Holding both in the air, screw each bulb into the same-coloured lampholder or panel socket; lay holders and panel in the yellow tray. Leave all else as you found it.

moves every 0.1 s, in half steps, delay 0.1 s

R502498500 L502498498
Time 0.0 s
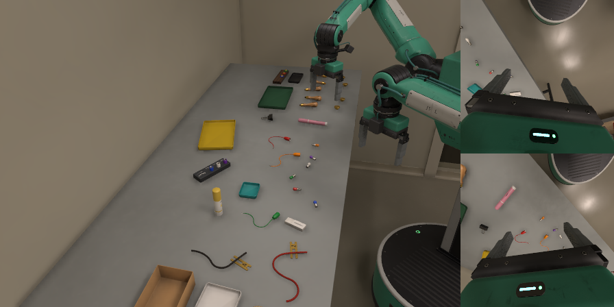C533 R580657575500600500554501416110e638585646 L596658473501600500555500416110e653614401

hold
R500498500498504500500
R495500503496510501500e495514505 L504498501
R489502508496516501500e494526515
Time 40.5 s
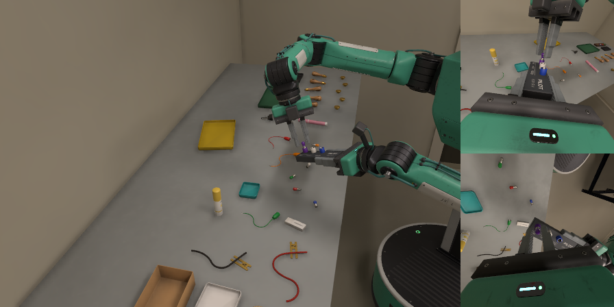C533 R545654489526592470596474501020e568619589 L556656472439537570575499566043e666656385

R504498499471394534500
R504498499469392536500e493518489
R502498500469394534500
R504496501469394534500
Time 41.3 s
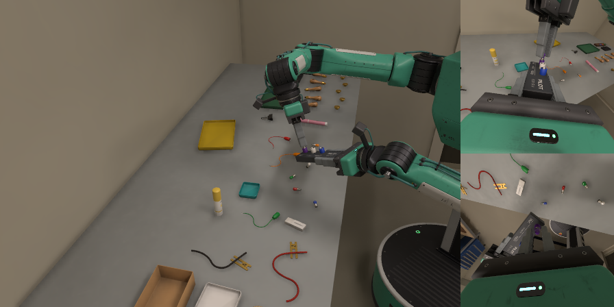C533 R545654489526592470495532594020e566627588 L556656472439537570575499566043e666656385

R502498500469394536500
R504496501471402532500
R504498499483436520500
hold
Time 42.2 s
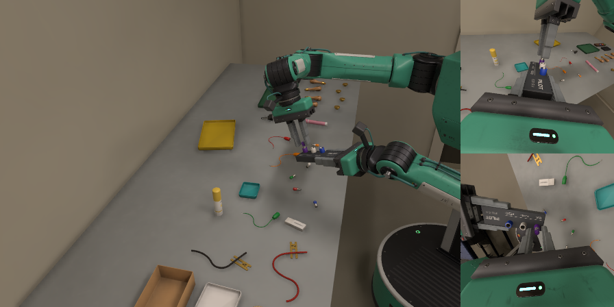C533 R545655489526592470419538545020e566631587 L556656472439537570575499566043e666656385

R504498501514548484500e500490498
R502496498524584473500
R502496498529602468500e502484500
R504498501529606466500
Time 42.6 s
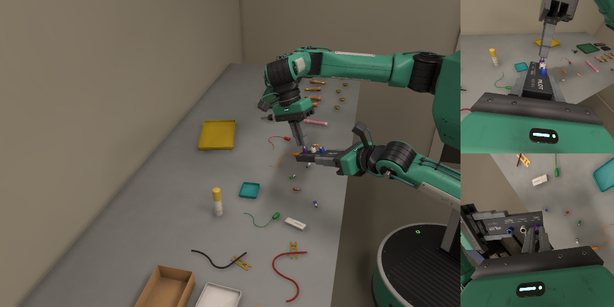C533 R545655489526592470435540565009e566629587 L556656472439537570575499566043e666656385

R504498501529606466500e502484500
R504498501531606466500
R502496498531606466500e501482494
R502498498529606466500
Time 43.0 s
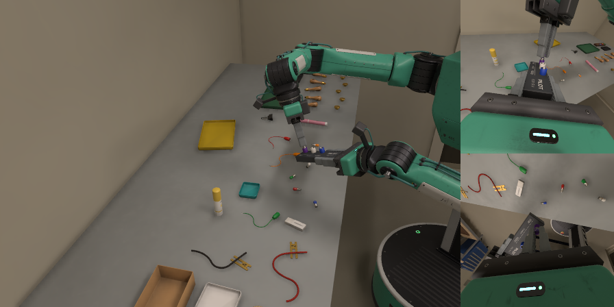C533 R545655489526592470520526595009e567626588 L556656472439537570575499566043e666656385

R504498499529606466500e502482498
R504498501529606466500
R504496501531606466500e503480496
R502498500531606466500
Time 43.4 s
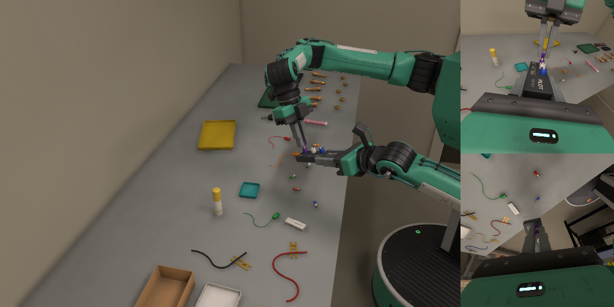C533 R545655489526592470584494554009e567622589 L556656472439537570575499566043e666656385

R502498498529606466500e503480496
R502498498529608466500
R502496500531606466500
R504498501531606466500e503480494
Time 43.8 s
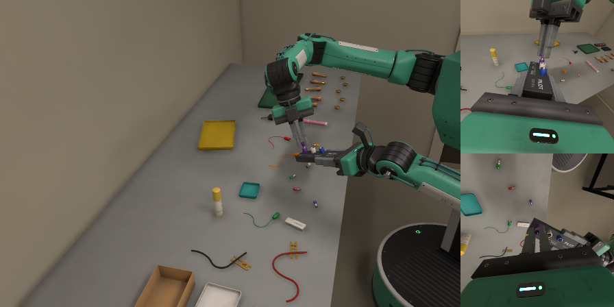C533 R545655489526592470592467478009e568618589 L556656472438537570575499566043e666656385

R502498500529606466500
R502498500529608466500e506476499
R502498500531606466500
R502498500531608466500
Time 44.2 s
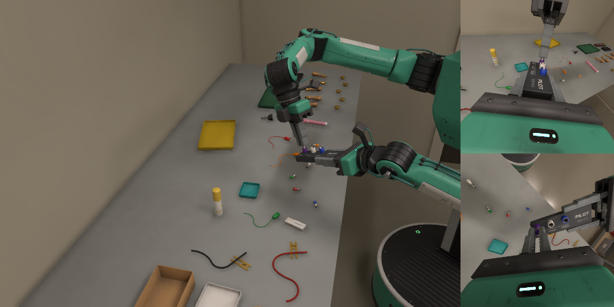C533 R545655489526592470547460421009e569614590 L556656472438537570575499566043e666656385

R502498500531608466500e505476493
R502498500529606466500
R502498500531606466500
R502498500531606466500e505476491
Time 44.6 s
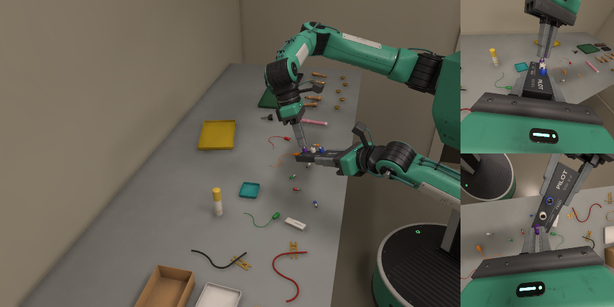C533 R545655489526592470459482411009e571609590 L556656472438537570575499566043e666656385

R502496500531606468500
R504498501531606466500e509470491
R504498501529606466500
R502498500529600470500
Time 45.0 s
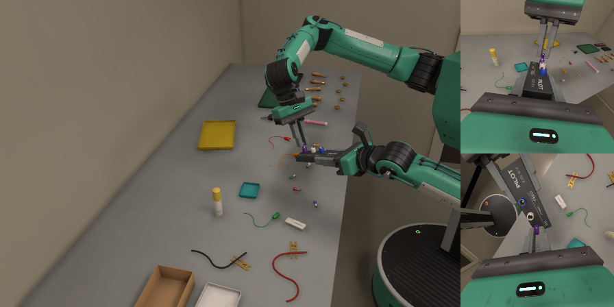C533 R545655489526592470411511457009e572603589 L556656472439537570575499566043e666656385

R502496500519564480500e506480489
hold
hold
hold
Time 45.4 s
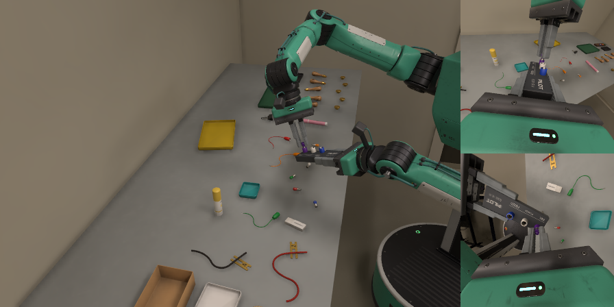C533 R545655488526592470406531514009e574599588 L556656472439537570575499566043e666656385

R502498502500496502510
R502498500497486506500
R504498499486450516500
R504498499474412529500e488528500
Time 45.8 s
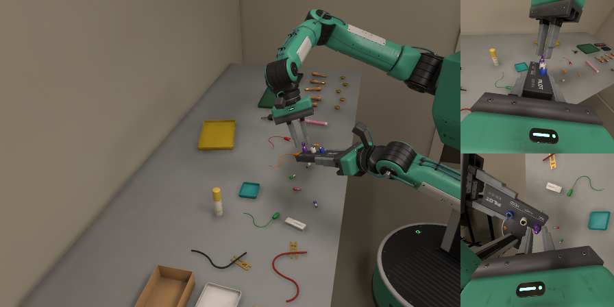C533 R545655489525592470405530511019e574599588 L556656472439537570575499566043e666656385

R502498500469392534500
R504498501469386536500e488530498
R504498499469386536500
R504498499469388536500
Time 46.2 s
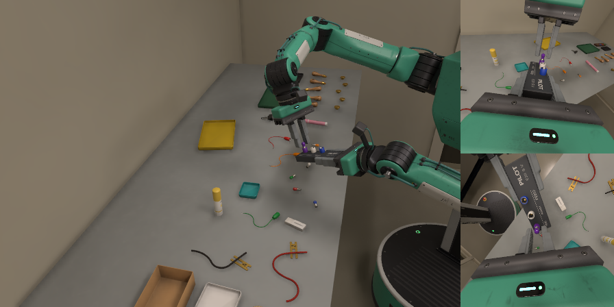C533 R545655489526592470419503441019e572605589 L556656472439537570575499566043e666656385

R504498499469388536500e491526495
R502498498468388538500
R502496498468390538500
R504498501469390536500e492524497
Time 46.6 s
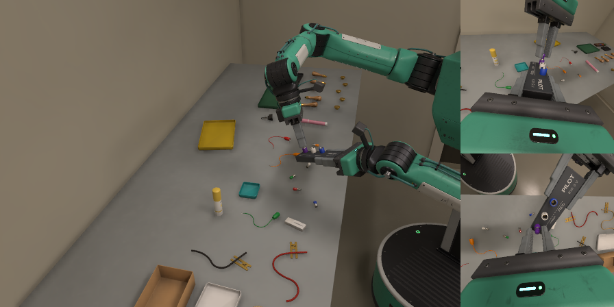C533 R545655489526592470491471405019e570611590 L556656472439537570575499566043e666656385

R504498501469388536500
R504498499469388536500e493522493
R504498499469388536500
R502496498469388536500e493520491
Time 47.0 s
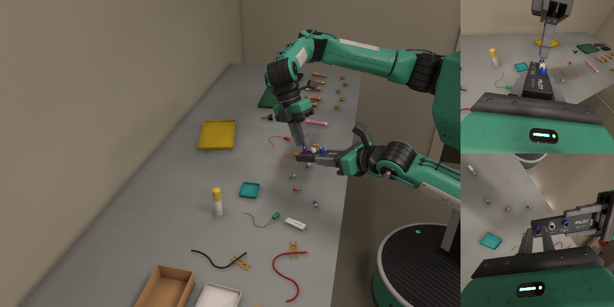C533 R545655489526592470569460439019e569616590 L556656472439537570575499566043e666656385

R502498500468388538500
R504498499468388538500e495518493
R504500501468388538500
R504498499469388536500
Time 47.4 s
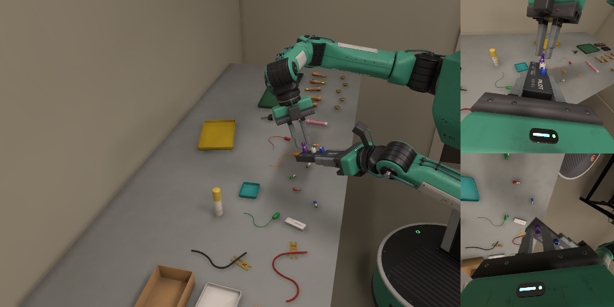C533 R545655489526592469596479518019e568620589 L556656472439537570575499566043e666656385

R502498498469388536500e495518491
R502498498468386538500
R504496501468388538500
R504498501469390536500e495518491
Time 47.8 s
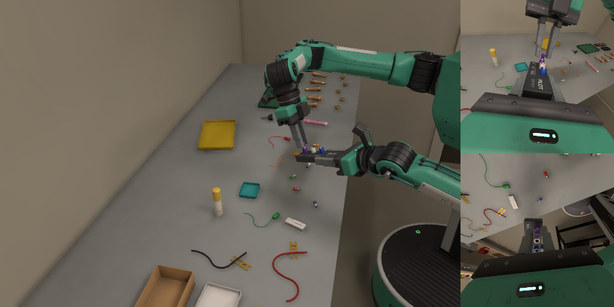C533 R545655489526592470552513584019e567624589 L556656472439537570575499566043e666656385

R502498500469390536500
R504498499471396534500
R504498499480432523500
R504498499493474509500e499498494
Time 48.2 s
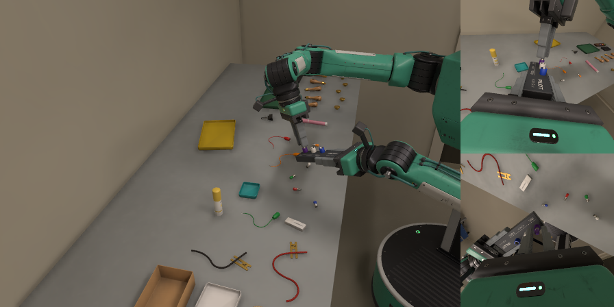C533 R545655489526592470473537589019e566629588 L556656472439537570575499566043e666656385

hold
hold
R502498500500504498487
R502498500505514497500
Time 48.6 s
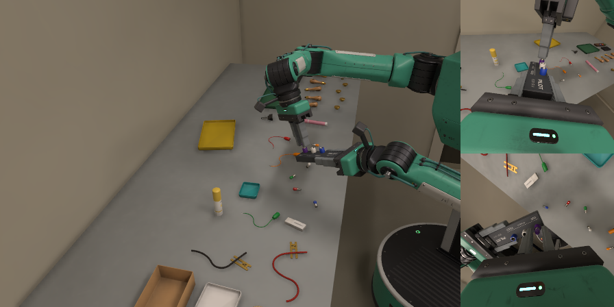C533 R545655489526592470461538584019e566628588 L556656472439537570575499566043e666656385

R502498500514548486500
R504498501524584473500
R504498501529604466500e502484500
R502498500531608466504
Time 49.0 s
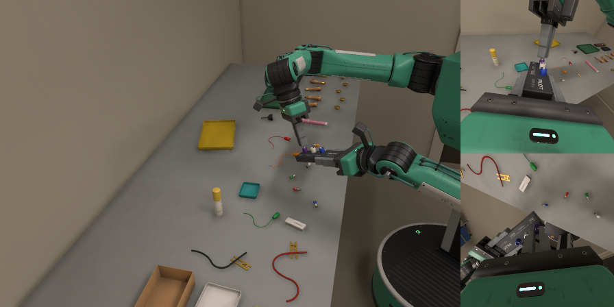C533 R545655489526592470495533594010e566628588 L556656472439537570575499566043e666656385

R502496500533610464500
R502498498531608464500e501482494
R502498498531608464500
R504498501531608466500e503476496
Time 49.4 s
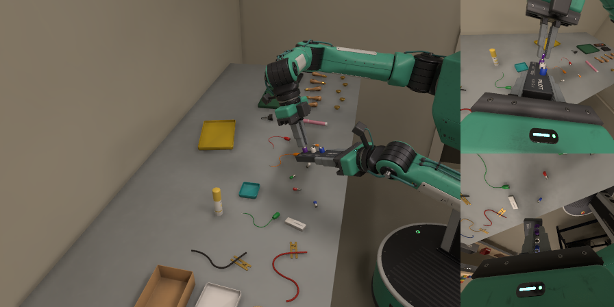C533 R545655489526592470570504571010e567624589 L556656472439537570575499566043e666656385

R504498501531608466500
R504498501531610464500
R504498501531608464500e501482492
R502498500531608464500
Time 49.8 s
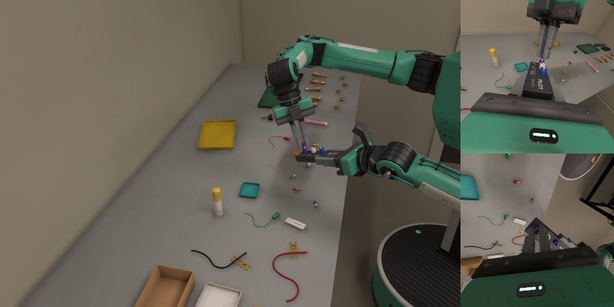C533 R545655489526592470596473498010e568620589 L556656472439537570575499566043e666656385

R502498500531608466500e503478494
R502498500531608466500
R504496501529608466500e503480494
R504498501529608464500
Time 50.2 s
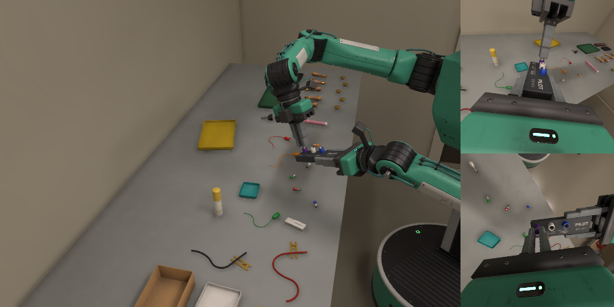C533 R545655489526592470564461434010e569615589 L556656472439537570575499566043e666656385

R502498500531608464500e505476493
R502498500531608466500
R502496498531610466500e507470493
R504498501531608466500
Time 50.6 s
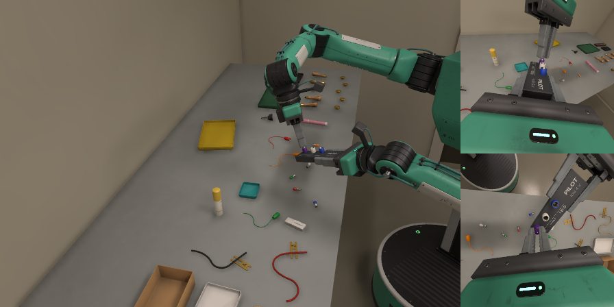C533 R545655489526592470476476406010e570610589 L556656472439537570575499566043e666656385

R502498500531608466500
R502498500529600468500e505476491
R502498500519566480500
hold
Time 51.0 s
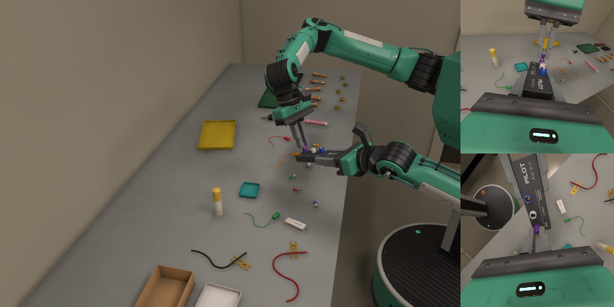C533 R545655489526592470415507448010e572605589 L556656472439537570575499566043e666656385

hold
R502496498500500500500
R502496498500500500490
R504498499500504498500
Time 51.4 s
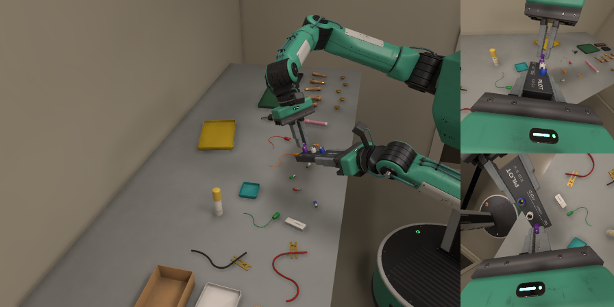C533 R545655489526592470410512458010e572604589 L556656472438537570575499566043e666656385

R504498501503512496500
R502498500512548486500
R502496500522578475500
R502496498517560480500e504482486
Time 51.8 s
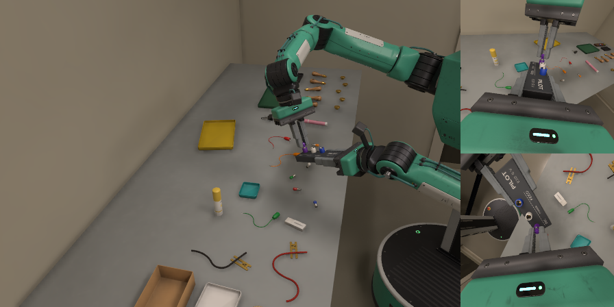C533 R545655489526592470405518473009e572603589 L556656472439537570575499566043e666656385

R502498498
hold
hold
R502498500500500502513
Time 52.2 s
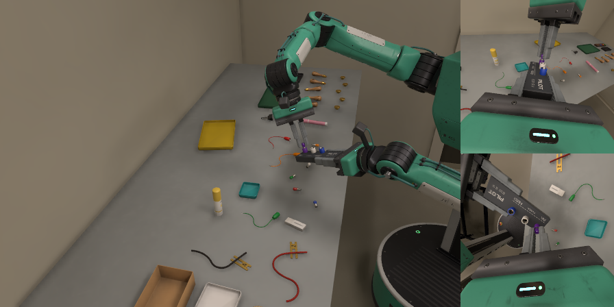C533 R545655488526592470404527499009e573601588 L556656472438537569575499567043e666656385

hold
hold
hold
hold
hold
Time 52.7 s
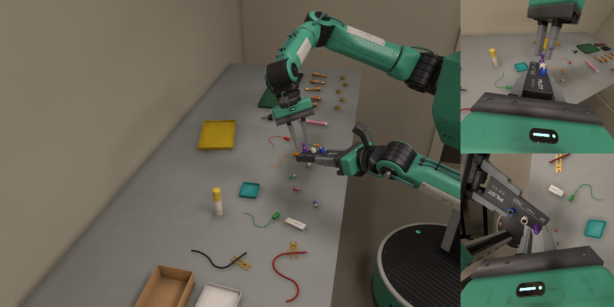C533 R545655489526592470404527499022e573600588 L556656472439537570575499566043e666656385

R501486504
R499476508500496502500
R496474514495478507500
R497480518490456517500
R503496523486430524500
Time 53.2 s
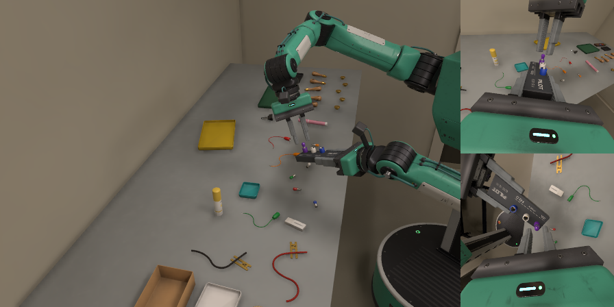C533 R544652490525592470403524493022e574600589 L556656472439537570575499566043e666656385

R509512521483410532500e494522511
R511522522481398534500e494524511
R513522520481396534500e496526516
R513524522481394532500e496530516
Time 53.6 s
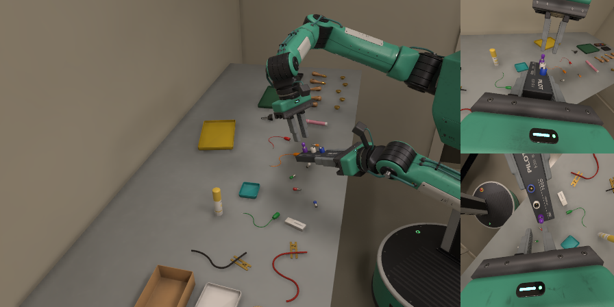C533 R545654495523594473423501437022e573604593 L556656472439537570575499566043e666656385

R511524522481394532500e496526514
R511524522484394530500e496528514
R511522522486394530500e496526512
R511524522486394528500e496528512
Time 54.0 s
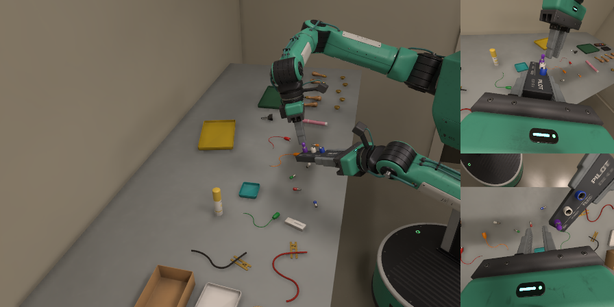C533 R547659500519595477491479403022e573610598 L556656472439537570575499566043e666656385

R511524522486394526500e498524512
R513524522488394525500e498524512
R513522522488392525500e499522510
R513522520489392523500e500520512
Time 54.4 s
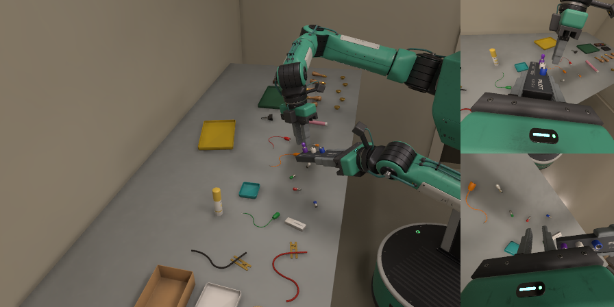C533 R549665505516597481565476428022e573616602 L556656472439537570575499566043e666656385

R511524522491390523500e501518510
R511524522493392521500e501518510
R511522522493390521500e501518510
R511522522493390519500e502518512
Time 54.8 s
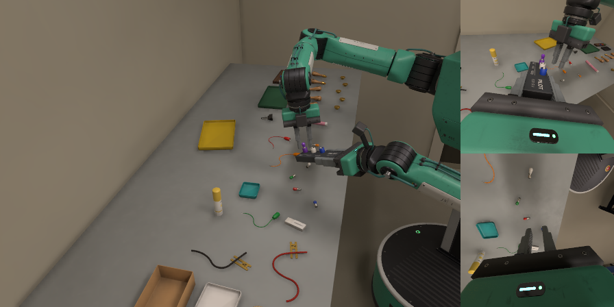C533 R550670509512598486599487498022e573619605 L556656472439537570575499566043e666656385

R511522522493390517500e503516510
R511524522496390516500e503514510
R511524522496390516500e503516510
R511522522496390516500e503518510
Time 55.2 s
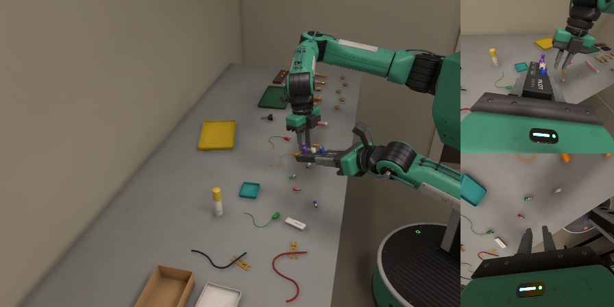C533 R552675514509599490571501571022e574623608 L556656472439537570575499566043e666656385

R513522522498390514500e504514513
R511524522500390512500e503512508
R511524522501388510500e503512508
R511522522501388508500e504514513
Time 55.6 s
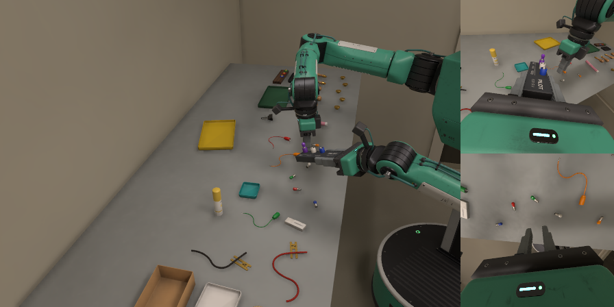C533 R554681519505600494498506600022e575626611 L556656472439537570575499566043e666656385

R513522524501390508500e506510513
R512526526503398508500
R516530533503408507500
R520540545502436502500
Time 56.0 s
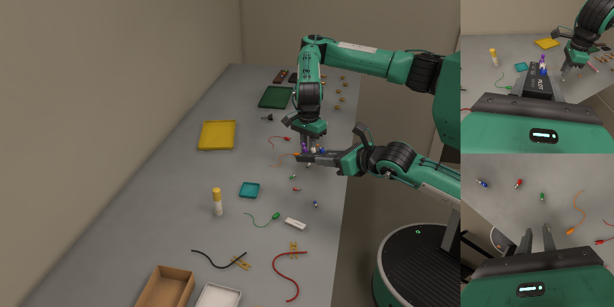C533 R556686524501600498427502569022e577628615 L556656472439537570575499566043e666656385

R523548554502464500500
R521540548500486500500
R516526531500496502500
R510512516
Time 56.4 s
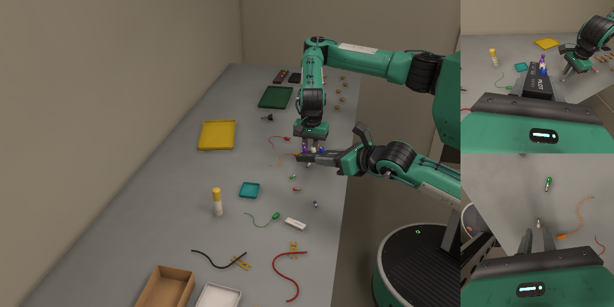C533 R560696534500600500409500542022e582633623 L556656472439537570575499566043e666656385

hold
hold
hold
R502504500500504500500
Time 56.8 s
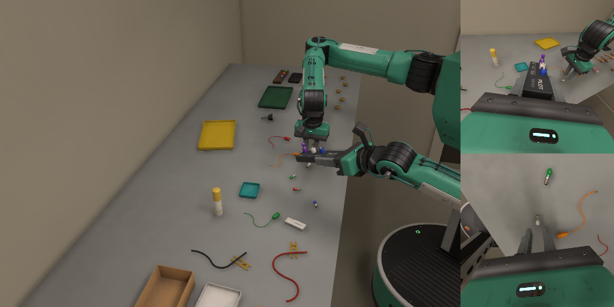C533 R561697536500600500409500542022e584634625 L556656472439537570575499566043e666656385

R500510500500510500500
R500522500500516500500
R500528500500520500500
R502530500500516500500
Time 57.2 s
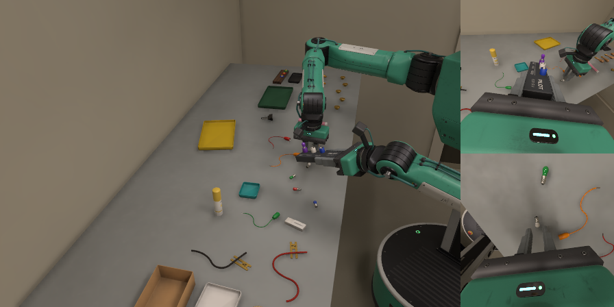C533 R560701536500600500413500549022e583634625 L556656472439537570575499566043e666656385

R502526500500510500500
R502516500
R502508500
hold
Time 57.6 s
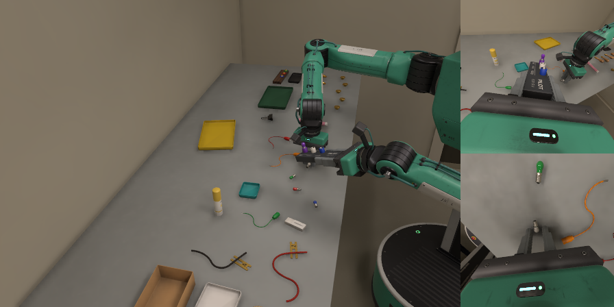C533 R560706536500600500416500555022e583636624 L556656472439537570575499566043e666656385

hold
hold
R502498498500500500478
Re497494495
hold
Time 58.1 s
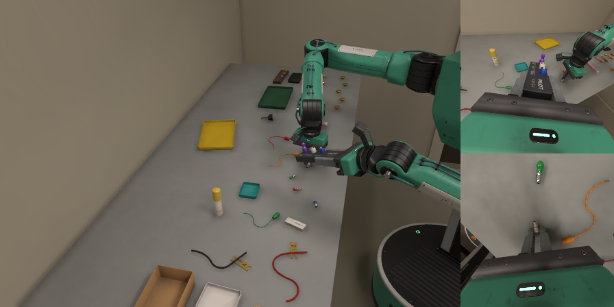C533 R560706536500600500416500555012e583636624 L556656472439537570575499566043e666656385

hold
R504498501
hold
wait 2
R502482500
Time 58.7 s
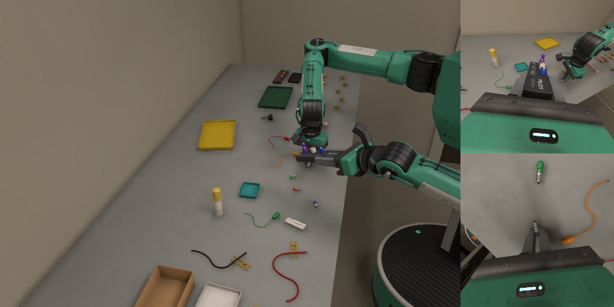C533 R560706536500600500416500555009e583635624 L556656472439537570575499566043e666656385

R502464498500502500500
R499446492497514504500
R496438483493528509500
R490446472484548514500
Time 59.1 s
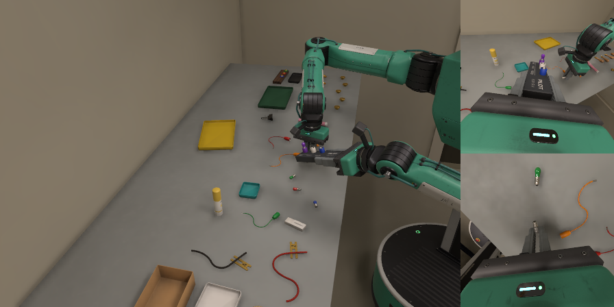C533 R560698535498600498420500560009e583634625 L556656472439537570575499566043e666656385

R485462464476566515500
R484472457470576514500e502492500
R484474453466580513500
R484472453462580511500
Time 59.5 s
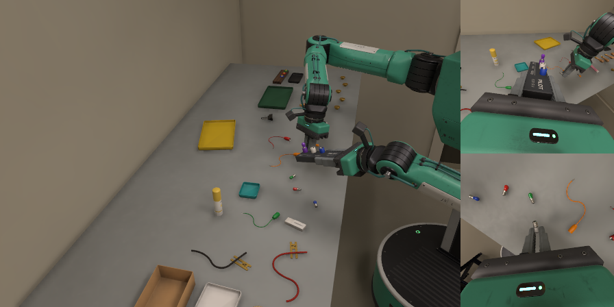C533 R557691528487598486451505587009e584633626 L556656472439537570575499566043e666656385

R484470455458578508500
R484468455453576503500
R486466458451574501500
R488462458448572497500
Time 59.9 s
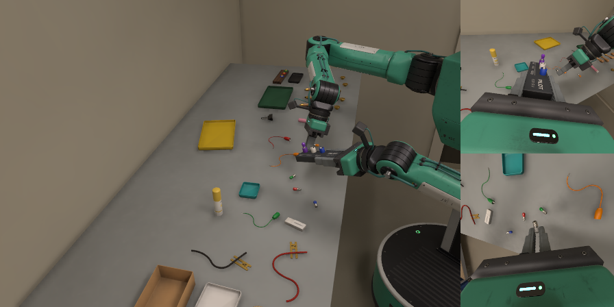C533 R552685518467589469510536593009e585633626 L556656472439537570575499566043e666656385

R490460458444570494500
R490458460441566492500
R492456460439564489500e495502495
R491454462435560487500e495502493
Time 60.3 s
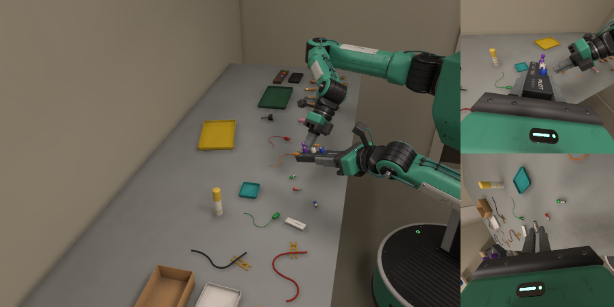C533 R550678510453577457548563561009e584635626 L556656472439537570575499566043e666656385

R493452463432556484500
R495450465430552482500
R497448465428548480500
R499448467426544477500
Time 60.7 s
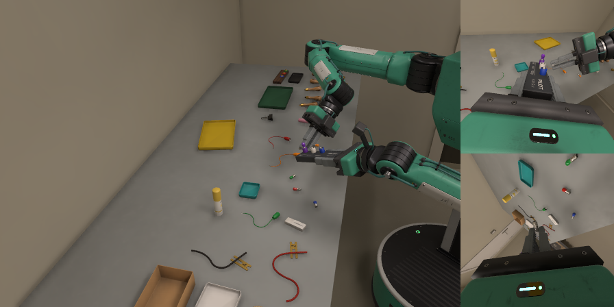C533 R548668502440559445569572502009e583636625 L556656472439537570575499566043e666656385

R500446470423540475500
R502444472421534473500e493514489
R504442472421530473500
R506442475421526473500
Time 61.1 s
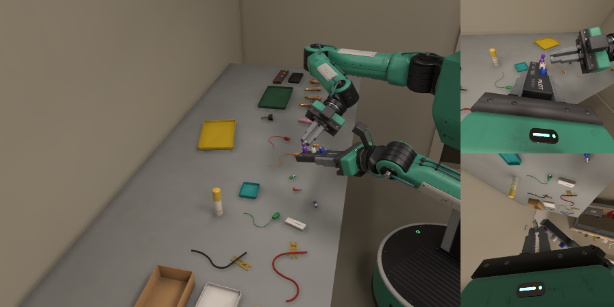C533 R547655495431535436572538442009e582640623 L556656472439537570575499566043e666656385

R507444477419522472500
R507446477419516470500
R507452477425510473500e488528474
R504472474442506480500e486530472
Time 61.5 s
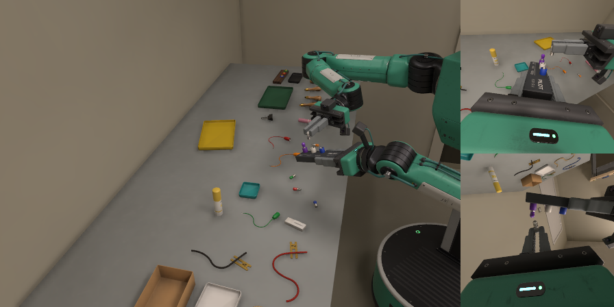C533 R548644490427512433565483426009e580646619 L556656472439537570575499566043e666656385

R500496470464502487500
R495510475483500493500
R495512481494500499500
hold
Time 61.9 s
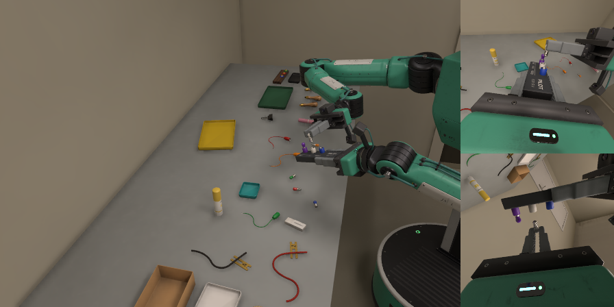C533 R547644485426502433562461431009e577651614 L556656472439537570575499566043e666656385

hold
R504498501
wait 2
R504500499
R504502499500500498500
